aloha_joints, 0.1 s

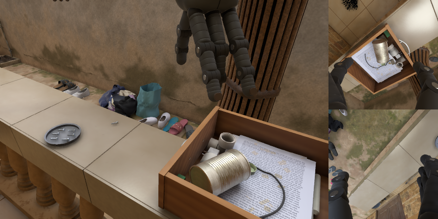R joints 51 0 60 0 -111 -90, 700 -237 413, 0 0 -100, 0 100 0, 126, tips 0 -75 145, 23 74 147, 0 74 147, -23 74 147. L joints -22 85 105 -100 70 -71, 400 535 361, -1 -1 -100, 6 -100 1, 112, tips 0 66 146, 23 -102 129, 0 -64 147, -23 -102 129. Torso joints 945. Camera 527 836 483, -21 -82 -53, -97 23 2
[-0.390, 1.489, 1.829, -1.742, 1.225, -1.244, 0.89, 0.000, 0.066, 0.146, 0.023, -0.102, 0.129, 0.000, -0.064, 0.147, -0.023, -0.102, 0.129, 0.891, 0.000, 1.040, 0.000, -1.931, -1.570, 1.00, 0.000, -0.075, 0.145, 0.023, 0.074, 0.147, 0.000, 0.074, 0.147, -0.023, 0.074, 0.147, 0.945]

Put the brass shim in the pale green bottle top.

[-0.440, 1.421, 1.844, -1.819, 1.219, -1.116, 0.75, 0.000, 0.058, 0.145, 0.023, -0.102, 0.129, 0.000, -0.053, 0.146, -0.023, -0.102, 0.129, 0.890, 0.000, 1.042, -0.001, -1.932, -1.570, 1.00, 0.000, -0.075, 0.145, 0.023, 0.074, 0.147, 0.000, 0.074, 0.147, -0.023, 0.074, 0.147, 0.945]
